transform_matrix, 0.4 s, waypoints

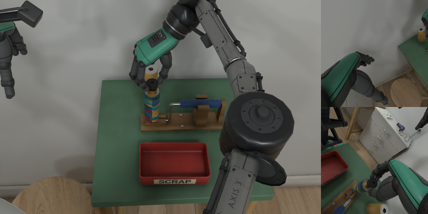R 598 -262 161, 0 0 -100, -25 97 0, 23, tips 14 27 124, 24 65 126, 6 65 125, -10 43 55, -22 42 51. L 522 8 294, 0 0 -100, -100 0 0, 96, tips 15 12 123, 21 -106 124, 4 -106 125, -13 -107 122, -28 -104 102. Base. Camera 47 -195 708, 65 -11 -75, -13 -99 3
right matrix: -0.968 -0.252 0.004 0.598 -0.252 0.968 -0.002 -0.262 -0.003 -0.003 -1.000 0.161; gripper: 0.023; thumb: 0.014 0.027 0.124; index: 0.024 0.065 0.126; middle: 0.006 0.065 0.125; ring: -0.010 0.043 0.055; little: -0.022 0.042 0.051
left matrix: 0.001 -1.000 -0.003 0.522 -1.000 -0.001 -0.001 0.008 0.001 0.003 -1.000 0.294; gripper: 0.096; thumb: 0.015 0.012 0.123; index: 0.021 -0.106 0.124; middle: 0.004 -0.106 0.125; ring: -0.013 -0.107 0.122; little: -0.028 -0.104 0.102
base: 0.000 0.000 0.000

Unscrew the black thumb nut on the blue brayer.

right matrix: -0.802 0.598 0.003 0.597 0.598 0.802 -0.006 -0.264 -0.006 -0.002 -1.000 0.160; gripper: 0.032; thumb: 0.014 0.022 0.124; index: 0.024 0.072 0.126; middle: 0.006 0.070 0.124
left matrix: 0.001 -1.000 -0.002 0.522 -1.000 -0.001 0.000 0.007 0.000 0.002 -1.000 0.295
